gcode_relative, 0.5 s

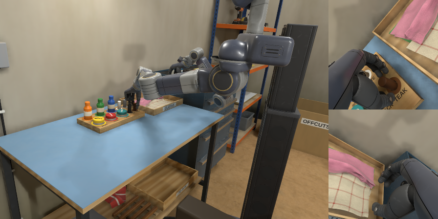R 476 -425 186, 18 -8 -98, 89 -41 20, 40, tips 14 19 124, 24 74 125, 6 74 125, -10 40 66, -21 39 60. L 617 -167 59, 0 0 -100, -85 52 0, 40, tips 15 -19 124, 24 -74 125, 7 -75 125, -10 -41 63, -21 -39 57. Base. Camera 17 983 501, 32 -89 -33, -93 -36 7

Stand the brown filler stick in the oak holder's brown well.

T1 G91 G1 X0.0 Y0.0 Z0.0 A0.0 B0.0 C0.0 S40.0
T2 G91 G1 X0.4 Y0.0 Z4.9 A0.0 B0.0 C0.0 S40.3
T2 M100 (ring) 0.1 -0.3 1.4
T2 M100 (little) -0.5 -0.1 1.3
